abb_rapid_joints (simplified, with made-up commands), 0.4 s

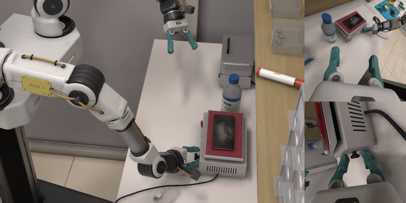R joints -8 88 2 67 110 48 95, 573 46 32, 41 78 -47, 12 -56 -82, 31. L joints 38 40 -5 111 -109 -61 -139, 443 318 226, 51 -61 -60, -71 -70 11, 72. Torso joints 765. Camera 834 -972 1198, -27 69 -67, 94 35 -1
T_ROB_R: MoveAbsJ [-8.5,87.7,1.7,66.7,110.5,47.9,94.6], v10, fine, tool0;
T_ROB_R: g_MoveTo 30.6;
T_ROB_L: MoveAbsJ [38.3,39.8,-4.6,111.3,-109.5,-61.5,-138.8], v10, fine, tool0;
T_ROB_L: g_MoveTo 72.0;
Set_torso [765.4];

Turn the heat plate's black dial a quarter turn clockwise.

T_ROB_R: MoveAbsJ [-6.9,85.6,2.4,70.2,110.1,48.6,92.8], v40, fine, tool0;
T_ROB_R: g_MoveTo 36.0;
T_ROB_L: MoveAbsJ [38.3,39.8,-4.6,111.4,-109.5,-61.5,-138.9], v10, fine, tool0;
